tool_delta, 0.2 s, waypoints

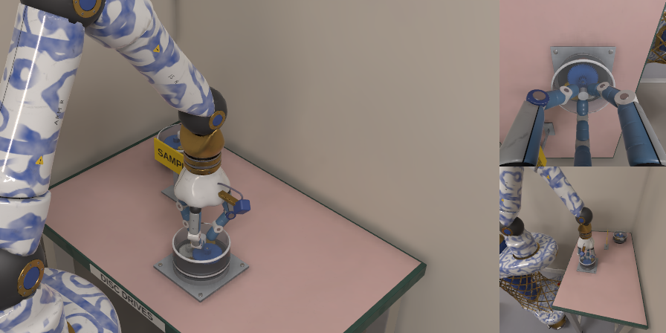R -53 862 965, -1 100 0, -96 -1 -29, 15, tips 0 -15 146, 14 8 147, -14 8 146. Base. Camera 939, 2 59 80, 100 -3 0

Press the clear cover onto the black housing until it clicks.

R500500500500500500506t500498500i503502500m498501500 B500500500
